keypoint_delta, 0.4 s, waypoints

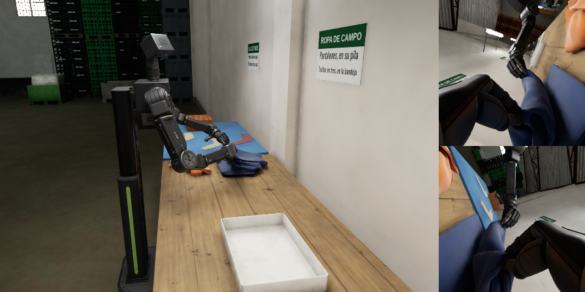R 64 555 1727, 36 71 61, -31 -52 80, 0, tips 16 28 104, 18 42 106, 4 40 106, -10 39 103, -24 40 92. L 30 556 1941, 57 69 -45, -2 56 83, 0, tips 10 -28 105, 18 -40 105, 3 -41 107, -11 -39 102, -24 -40 92. Base. Camera 1470, 0 28 96, 100 1 0

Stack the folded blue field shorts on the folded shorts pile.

R478519496503503496500498503t501533483i497481491m501489494r500500500l500501500 L478519496t507464482i498517491m502512493r500500500l500500500 B500500501
